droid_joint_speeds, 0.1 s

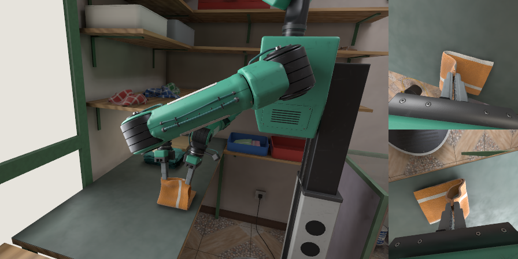R joints 43 17 -87 111 34 -82 90, 382 68 911, 16 22 -96, -3 98 22, 5. L joints 64 20 -96 91 70 -91 -102, 488 76 915, -17 22 -96, 3 -97 -23, 4. Torso joints 823. Base. Camera 125 858 1387, 28 -92 -28, -95 -31 5

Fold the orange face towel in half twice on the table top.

[-0.11, 0.25, 0.11, 0.10, 0.02, 0.45, -0.11, 0.96, 0.04, -0.28, -0.10, -0.26, 0.03, -0.31, 0.10, 0.96, 0.000, 0.000, 0.000, 0.00]
